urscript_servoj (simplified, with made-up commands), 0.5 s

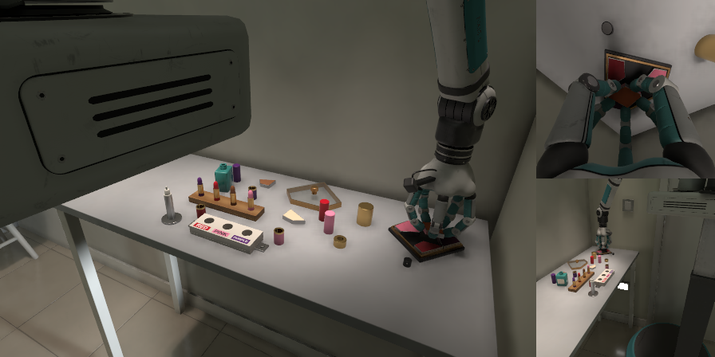R joints 16 73 74 0 33 -28, 640 -168 48, -1 0 -100, 98 21 -1, 35, tips 0 -26 146, 24 -8 147, 15 20 146, -15 21 146, -24 -8 146. Torso joints 887. Base. Camera -13 -269 454, 68 57 -46, 63 -77 -1
servoj([0.2813, 1.2783, 1.2851, -0.0048, 0.5807, -0.4923])
rq_move(198)
set_thumb([0.000, -0.026, 0.146])
set_index([0.024, -0.008, 0.147])
set_middle([0.015, 0.020, 0.146])
set_ring([-0.015, 0.021, 0.146])
set_little([-0.024, -0.008, 0.146])
set_torso([0.887])
set_base([0.000, 0.000, 0.0000])

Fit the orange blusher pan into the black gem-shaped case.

servoj([0.2796, 1.3032, 1.2624, -0.0048, 0.5786, -0.4906])
rq_move(204)
set_thumb([0.000, -0.024, 0.145])
set_index([0.018, -0.006, 0.144])
set_middle([0.016, 0.019, 0.146])
set_ring([-0.014, 0.019, 0.145])
set_little([-0.021, -0.009, 0.145])
